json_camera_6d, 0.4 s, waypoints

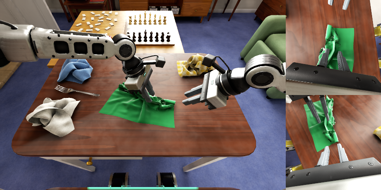R 158 11 457, -53 31 79, 37 -76 54, 26. L 27 3 496, 39 65 65, -34 76 -55, 26. Base. Head 0 54. Camera 1261, 0 -58 -81
{"right": {"position": [0.158, 0.011, 0.457], "rotation": [-0.766, -0.576, -0.285, 0.370, -0.758, 0.537], "gripper": 0.026}, "left": {"position": [0.027, 0.003, 0.496], "rotation": [0.853, 0.004, -0.521, -0.340, 0.762, -0.551], "gripper": 0.026}, "base": [0.000, 0.000, 0.000], "head": [0.000, 0.950]}

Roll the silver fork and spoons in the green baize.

{"right": {"position": [0.160, 0.014, 0.457], "rotation": [-0.760, -0.582, -0.289, 0.374, -0.755, 0.539], "gripper": 0.026}, "left": {"position": [0.032, 0.008, 0.501], "rotation": [0.849, 0.000, -0.528, -0.341, 0.764, -0.549], "gripper": 0.027}, "base": [0.000, 0.000, 0.000], "head": [0.002, 0.952]}
